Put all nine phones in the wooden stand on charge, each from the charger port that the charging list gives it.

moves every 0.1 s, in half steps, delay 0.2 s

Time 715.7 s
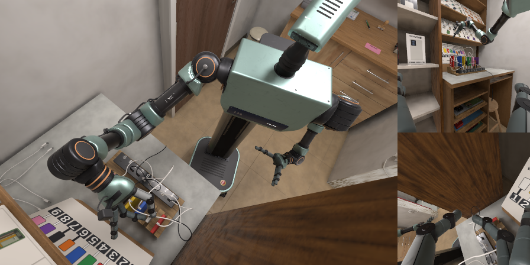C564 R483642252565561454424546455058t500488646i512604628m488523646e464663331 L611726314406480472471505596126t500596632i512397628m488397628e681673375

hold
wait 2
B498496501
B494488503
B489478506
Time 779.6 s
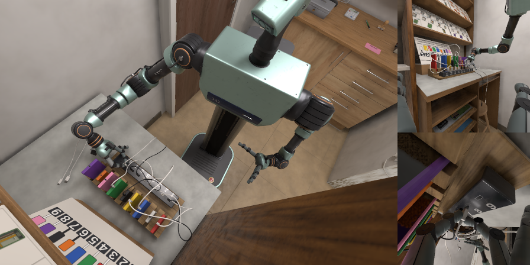C564 R437729311560571462510540591047t500490644i512604628m488506643e453684394 L584726318403480489488505599126t500596632i512397628m488397628e664673365

R501506502
R501510502
R503512500
R503514500
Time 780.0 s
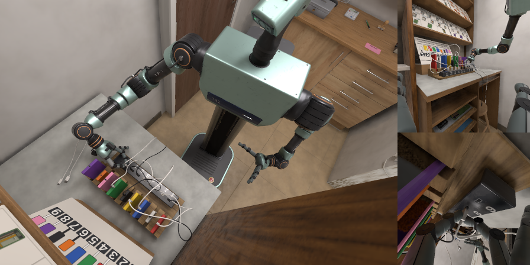C564 R437730311560571463510539591047t500490644i512604628m488506643e454684393 L584726318403480489488505599126t500596632i512397628m488397628e664673365

R503516500
R503520500
R503520500t500499501
Rt500501500
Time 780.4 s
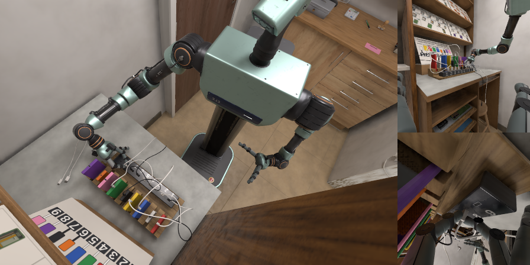C564 R437732311560571462510540591047t500490644i512604628m488505643e454684392 L585726318403480489488505599126t500596632i512397628m488397628e664673365

Rt500504499
Rt500510496
Rt500514493
R500504497t500517492
R500498497
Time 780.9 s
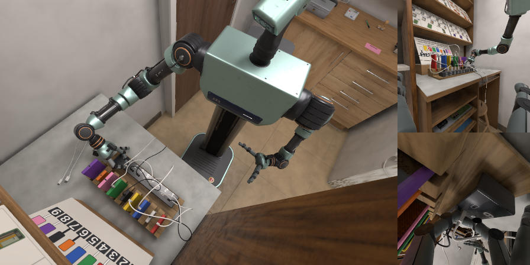C564 R437733311560571462510540591049t500486645i512604628m488502641e454685392 L585726318403480489488505599126t500596632i512397628m488397628e664673365

R500498497
hold
hold
Rt500496500m500508502
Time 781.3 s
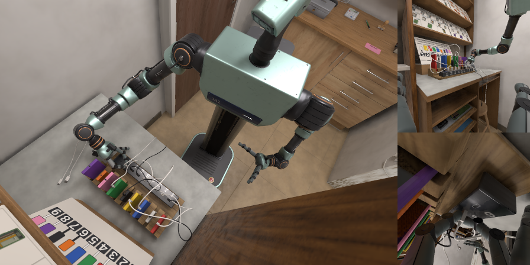C564 R437733311560571463510539591048t500489644i512604628m488505642e454685392 L584726318403480489488505599126t500596632i512397628m488397628e664673365

Rt500493500m500511501
Rt500490500
Rt500494500m500512501
Rt500500501m500510503
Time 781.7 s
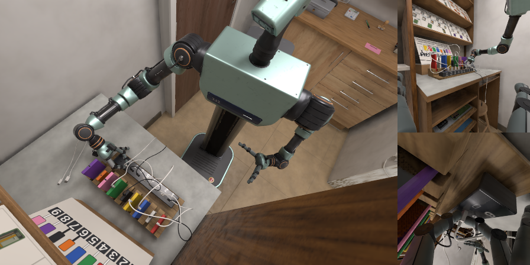C564 R437733311560571463510539591053t500486644i512604628m488510643e454685392 L584726318403480489488505599126t500596632i512397628m488397628e664673365

Rt500503501m500506503
Rt500504501m500506504
Rm500507504
Rm500509504
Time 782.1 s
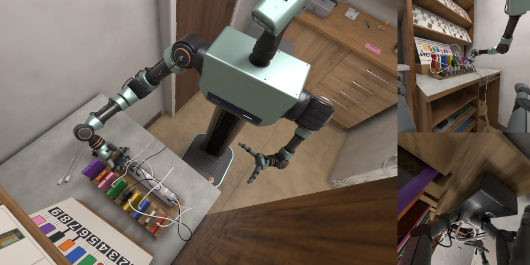C564 R437733310560571463510539591062t500482645i512604628m488519645e454685392 L584726318403480489488505599126t500596632i512397628m488397628e664673365

Rm500511504
Rm500514503
Rm500515502
R501502504m500516502
R493492519m500515501
R482476538m500514501
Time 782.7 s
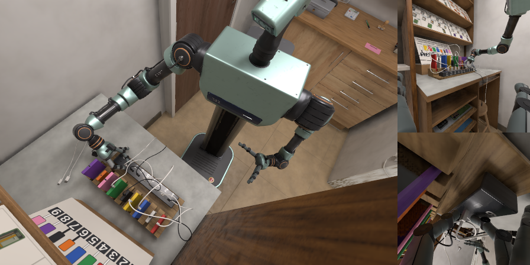C564 R437732310560571463510540591060t500485645i512604628m488520647e454685392 L584726318403480489488505599126t500596632i512397628m488397628e664673365

R476456556498500501500m500508500
R477436560495498504500m500494499
R491416536489492509500m500489499
R506404501484486516500m500490500
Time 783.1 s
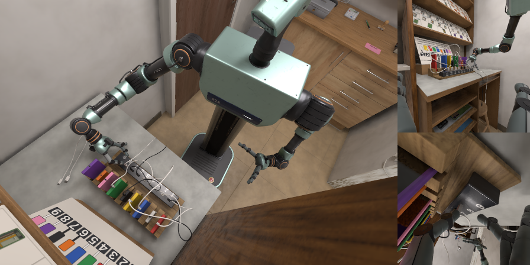C564 R434727317559571462510540591067t500484645i512604628m488534647e450680400 L584726318403480489488505599126t500596632i512397628m488397628e664673365

R516402469477480522500m500493500
R522410451474476525500
R524416444472476529500
R524418441467478532500
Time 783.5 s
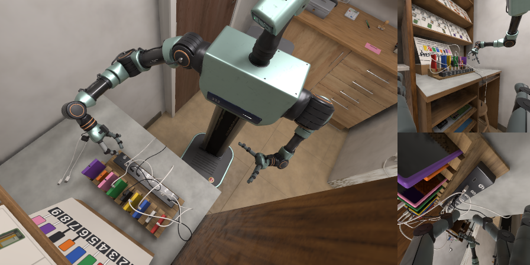C564 R433708319554574459496550586062t500485645i512604628m488523647e443668410 L584726318403480489488505599126t500596632i512397628m488397628e664673365

R525420440464482535500
R527420439461484538500
R527424436460488536500
R528424430455492537500
